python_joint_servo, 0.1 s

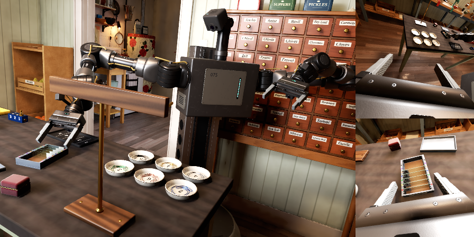R joints 72 122 -102 122 -8 -25 -78, 312 -713 45, 70 -41 -58, -51 -86 0, 97. L joints 102 52 -73 144 -47 -4 -46, 417 87 238, 33 -79 -51, -87 -46 15, 110. Torso joints 609. Camera 1209 -581 378, -92 31 -25, 30 95 10
right.servo_j([1.257, 2.138, -1.774, 2.124, -0.148, -0.442, -1.364])
right.gripper.move(0.097)
left.servo_j([1.786, 0.916, -1.279, 2.505, -0.828, -0.077, -0.811])
left.gripper.move(0.110)
torso.move(0.609)

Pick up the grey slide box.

right.servo_j([1.257, 2.139, -1.775, 2.127, -0.147, -0.444, -1.364])
right.gripper.move(0.109)
